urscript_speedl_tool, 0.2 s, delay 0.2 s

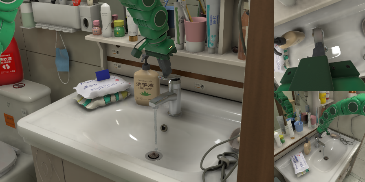R 81 450 1189, 25 94 24, 72 -1 -69, 0. Camera 1416, -2 40 92, 100 4 0

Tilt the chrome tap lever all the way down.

speedl(in_tool([-0.017, -0.001, 0.031, 0.00, 0.00, 0.00]), a=5)
rq_move(255)
